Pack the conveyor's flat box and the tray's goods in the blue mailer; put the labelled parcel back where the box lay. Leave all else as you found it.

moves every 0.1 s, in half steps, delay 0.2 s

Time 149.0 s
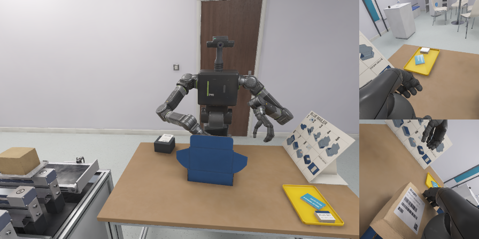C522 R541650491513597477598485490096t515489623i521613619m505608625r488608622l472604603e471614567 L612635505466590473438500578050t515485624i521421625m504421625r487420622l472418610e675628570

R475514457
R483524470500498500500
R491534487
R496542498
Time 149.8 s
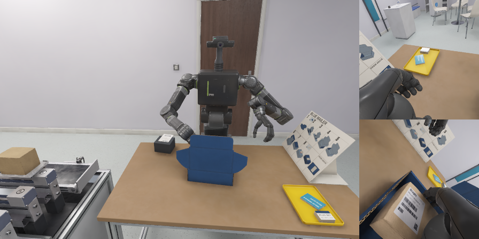C522 R536664482513597478598485491096t515489623i521613619m505608625r488608622l472604603e480617564 L612635505466590473438500578050t515485624i521421625m504421625r487420622l472418610e675628570

R498534501
R497522499
hold
hold
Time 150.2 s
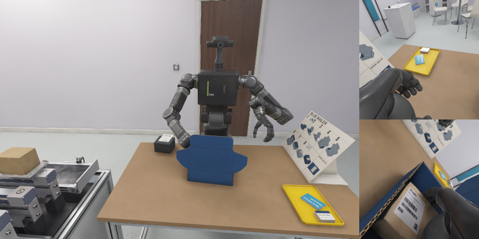C522 R536673482513597478598485491096t515489623i521613619m505608625r488608622l472604603e483620564 L612635505466590473438500578050t515485624i521421625m504421625r487420622l472418610e675628570

R499498503
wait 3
Rt498505501i500494502m500494501r500495501
Rt501500500i500500501m500500501r500500501
Rt500499500i500501500m500501500r500501500l500501499
Rt499499500i500500499m500501499r500501499l500502499
Rt499499500i500500499m500501498r500502498l500503498
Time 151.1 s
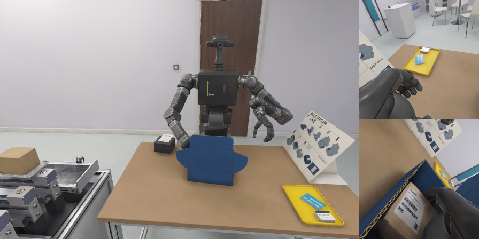C522 R536675482513597478598485491096t516488622i521616619m504610625r488610621l472604603e483620564 L612635505466590473438500578050t515485624i521421625m504421625r487420622l472418610e675628570

Rt499500500i500502498m500502498l500503498
Rt500495497i500509493m500506495r500503497l500507495
Rt500488492i500514488m500512490r500506495l499513490
Rt499488492i500509492m500508493r500507495l500510492
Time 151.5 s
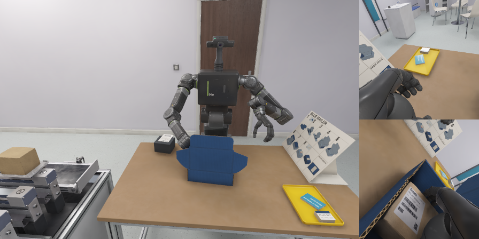C522 R536675482513597478598485491096t515483621i521618616m504613623r488612619l472605601e483620564 L612635505466590473438500578050t515485624i521421625m504421625r487420622l472418610e675628570

Rt497495496i500502498m500502498l500504497
Rt500501500i500497503m500498502
Ri500496504
Ri500496504
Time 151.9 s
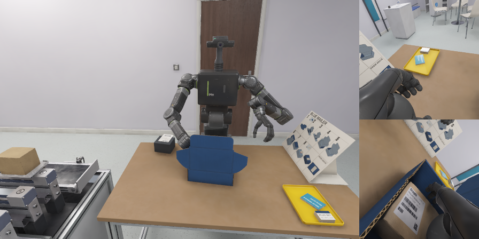C522 R536675482513597478598485491096t514473614i521628608m504621616r487619614l472616593e483620564 L612635505466590473438500578050t515485624i521421625m504421625r487420622l472418610e675628570

R498492501i500496504
R498482501i500495503
R498470501i500495503
R499454503e479484501
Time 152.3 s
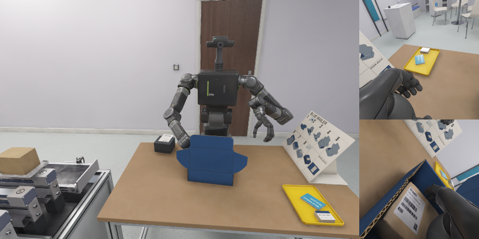C522 R536674481513597478598485491096t515474615i521623613m504620617r487619614l472616593e483620564 L612635505466590473438500578050t515485624i521421625m504421625r487420622l472418610e675628570

R498434504e473476498
R497420502e473470496
R499412503e476466492
R499428503
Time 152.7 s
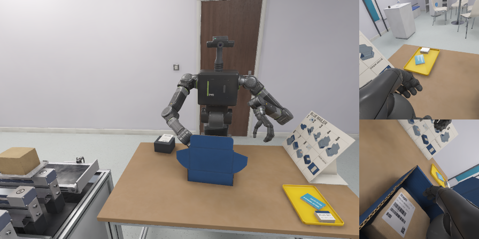C522 R536665482513597477598485491096t515474615i521619615m504620617r487619614l472616593e479617563 L612635505466590473438500578050t515485624i521421625m504421625r487420622l472418610e675628570

R499464503
hold
hold
hold
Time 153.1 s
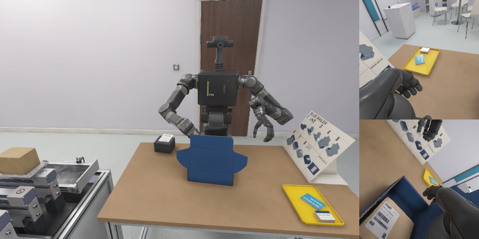C522 R536651482513597478598485491096t515474615i521619616m504620617r488619614l472616593e476612562 L612635505466590473438500578050t515485624i521421625m504421625r487420622l472418610e675628570

hold
R483472537504520500500t500503502i500496503m500494504r500494504l500495504 L510506505506512494500
R468448573509540499500t500511506i500491506m500489507r500489507l500490508 L523514507511526488500
R452442592512548500500t500511507i500490507m500488507r500488507l500489508 L530516510514532484500
R440450593513548499500t500508505i500489506m500488504r500487504l501490507 L530518510515532483500
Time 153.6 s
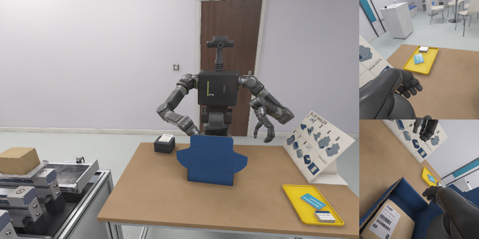C522 R532646489509597479596485476096t515478618i521615619m504614621r488614618l472611597e466611569 L614637506468593480446499584050t515485624i521421625m504421625r487420622l472418610e680624571

R427460589513548499500t500504502i500488504m500488502r500488501l501491505 L534522505516534485500
R416474584513546499500t500508502i500488502m499489500r500488500l500493504 L534522505516534485500
R410480581513544499500t500512502i500492501m499488500r500490500 L535522506515532483500
R407482581513542499500i500494500m500495500r500495500l500496502 L532522506515532483500
